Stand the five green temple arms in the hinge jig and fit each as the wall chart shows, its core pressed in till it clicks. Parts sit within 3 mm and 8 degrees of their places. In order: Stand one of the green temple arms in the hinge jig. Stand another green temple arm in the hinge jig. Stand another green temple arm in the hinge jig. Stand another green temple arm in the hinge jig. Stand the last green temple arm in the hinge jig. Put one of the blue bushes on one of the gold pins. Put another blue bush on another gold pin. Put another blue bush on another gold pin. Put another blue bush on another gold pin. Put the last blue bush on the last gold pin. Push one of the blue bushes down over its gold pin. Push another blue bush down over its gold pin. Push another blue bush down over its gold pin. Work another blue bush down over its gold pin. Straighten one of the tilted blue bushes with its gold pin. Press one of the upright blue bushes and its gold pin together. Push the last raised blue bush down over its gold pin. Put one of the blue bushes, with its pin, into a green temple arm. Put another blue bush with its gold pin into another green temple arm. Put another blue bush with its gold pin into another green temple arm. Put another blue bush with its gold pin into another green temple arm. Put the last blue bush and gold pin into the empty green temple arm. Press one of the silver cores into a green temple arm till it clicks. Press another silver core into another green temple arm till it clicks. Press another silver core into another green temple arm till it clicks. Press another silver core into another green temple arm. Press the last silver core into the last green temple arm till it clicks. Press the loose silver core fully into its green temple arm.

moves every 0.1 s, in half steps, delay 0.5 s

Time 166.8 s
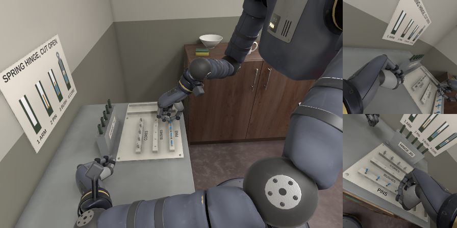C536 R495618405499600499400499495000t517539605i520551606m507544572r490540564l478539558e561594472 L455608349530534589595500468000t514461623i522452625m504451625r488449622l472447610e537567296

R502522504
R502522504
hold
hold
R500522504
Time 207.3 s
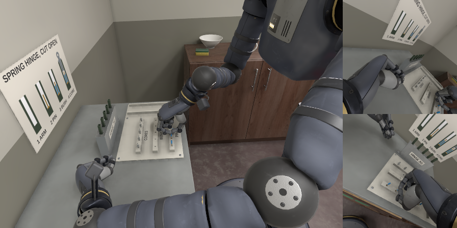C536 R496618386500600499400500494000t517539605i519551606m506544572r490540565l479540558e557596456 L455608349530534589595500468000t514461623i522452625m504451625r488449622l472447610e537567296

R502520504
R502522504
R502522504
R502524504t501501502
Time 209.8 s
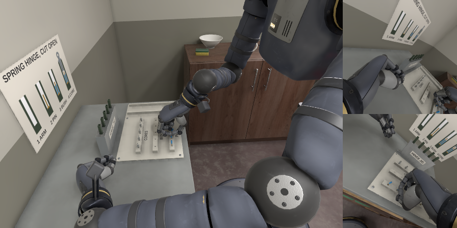C536 R496620386498600498400498494000t517540603i520551604m506544572r490540565l479540558e558596458 L455608349530534589595500468000t514461623i522452625m504451625r488449622l472447610e537567296

R502534508
R502526506
R502518504
R502510502
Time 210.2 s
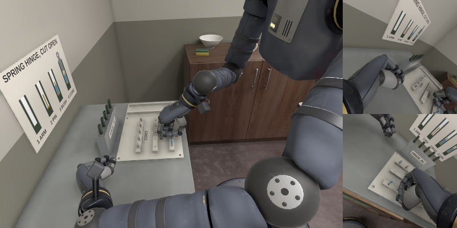C536 R496621386498600498400498494000t517540602i520551604m506544572r490540565l479540558e558596458 L455608349530534589595500468000t514461623i522452625m504451625r488449622l472447610e537567296

R500506502
R500502500t501499502i500502502
R500498500t500498501i499503501m500500501r500500501
R498496500t500493501i499508501m500500502l500500501
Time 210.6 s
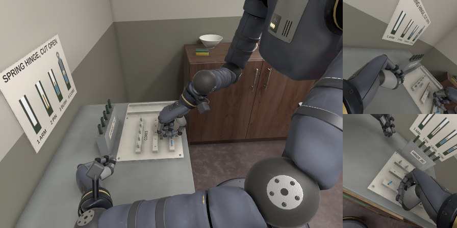C536 R496621387499600499400499494000t517540603i520551604m506544572r490540565l479540558e558596457 L455608349530534589595500468000t514461623i522452625m504451625r488449622l472447610e537567296

R498492500t500495501i499507501
R500490500i499505500
R500488498t500499500
R500484496t500499500i500501500
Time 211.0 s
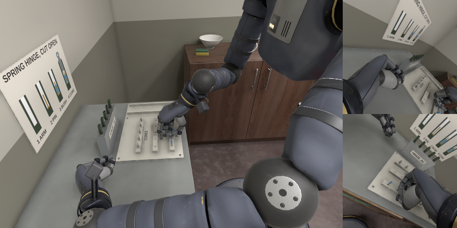C536 R496620386500600499400500494000t517540605i519552607m506544572r490540565l479540558e557596456 L455608349530534589595500468000t514461623i522452625m504451625r488449622l472447610e537567296

R501484488l500499500
R503486478
R502492472
R502498470t500504500i500496500
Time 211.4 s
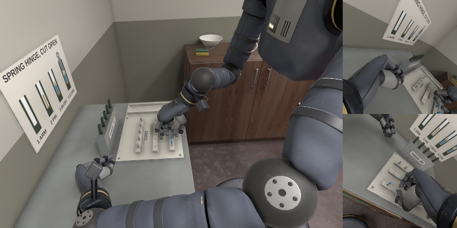C536 R496618386500600500400500494002t517534606i518559607m506544574r490540566l479540559e557596456 L455608349530534589595500468000t514461623i522452625m504451625r488449622l472447610e537567296

R503500474t500505500i500495500
R501502482e491498486
R499502490i500495500
R500502496t500501500i500495500
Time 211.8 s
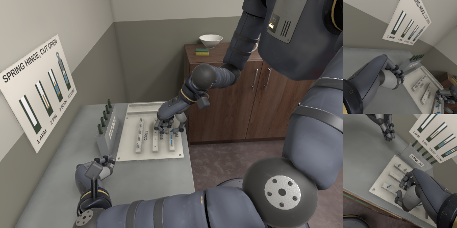C536 R496615382500600500400500494003t517534606i518560608m506544574r490540566l478539559e555596451 L455608349530534589595500468000t514461623i522452625m504451625r488449622l472447610e537567296

Rt500501500
R502504500t500503500i500498500
Rt500504500
Rt500500499i500498499
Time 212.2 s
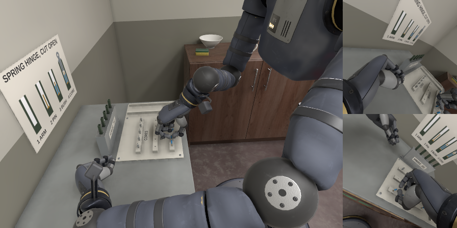C536 R496615378500600500400500494000t517538606i519555608m506543574r490540566l478539559e554595448 L455608349530534589595500468000t514461623i522452625m504451625r488449622l472447610e537567296

Rt500500499m500500499r500500499
Rl501501499
Rm500500499
hold
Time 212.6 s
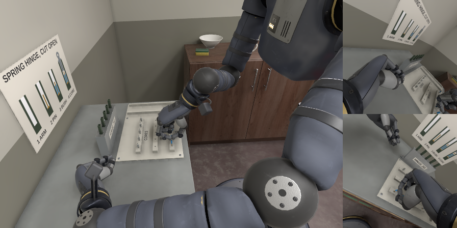C536 R497616377500600500400500494000t517540607i519552609m506543574r490540566l478539559e554595448 L455608349530534589595500468000t514461623i522452625m504451625r488449622l472447610e537567296

hold
R500502500
R498504500
R498508500
R498508500
R500508500
R502506502
R502504502
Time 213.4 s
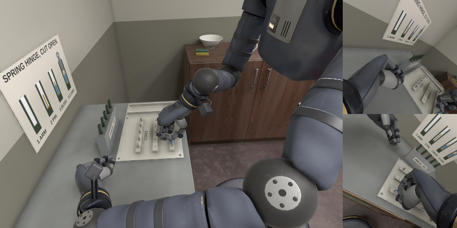C536 R497616377500600500400500494000t517539606i519552608m506543573r490540565l479540558e554595448 L455608349530534589595500468000t514461623i522452625m504451625r488449622l472447610e537567296

hold
hold
hold
hold
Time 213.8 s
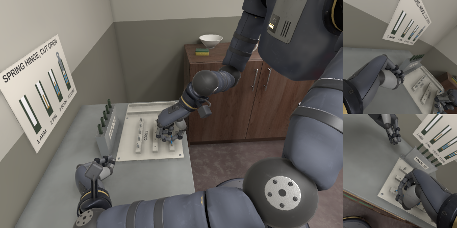C536 R496617377500600500400500494000t517539606i519551608m506543573r490540565l479540558e555595448 L455608349530534589595500468000t514461623i522452625m504451625r488449622l472447610e537567296

R500506500
R500508502
R502510502i500499500
R502512502
